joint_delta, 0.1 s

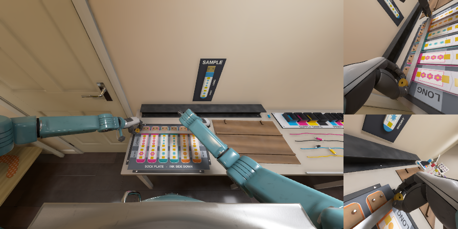R joints 31 4 -40 77 -20 -104 97, 485 -173 36, 2 -4 -100, 40 -92 5, 18, tips 15 30 124, 24 62 126, 6 65 125. L joints 73 49 -111 93 41 -20 42, 482 208 36, 4 -3 -100, -80 60 -5, 19, tips 15 -29 124, 24 -63 125, 6 -64 125. Torso joints 427. Base. Head 0 50. Camera 111 1 629, 64 0 -77, 0 -100 0

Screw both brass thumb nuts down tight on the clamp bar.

R526461527432486460565501t500499500i500501500m500501500 L638434283453683661365501t501501500i500499500m500498500 B500500500 E500500
